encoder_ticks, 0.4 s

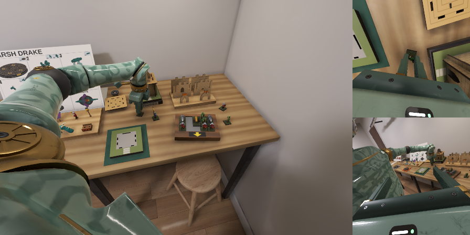R joints 36 50 -14 122 -66 80 -66, 352 -135 1198, -18 98 -7, 98 17 -12, 110. L joints 64 70 -70 76 -135 98 96, 444 562 886, -7 14 -99, 87 50 0, 16. Torso joints 342. Base. Head 41 44. Camera 127 54 1382, 54 47 -69, 66 -76 0
2461,2621,1891,3438,1299,2961,1293,110,2781,2848,1250,2908,510,3168,3136,16,342,0,0,2048,2514,2548

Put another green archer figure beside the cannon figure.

2461,2622,1891,3438,1299,2962,1293,110,2831,2873,1250,2943,489,3240,3106,14,342,0,0,2048,2514,2548
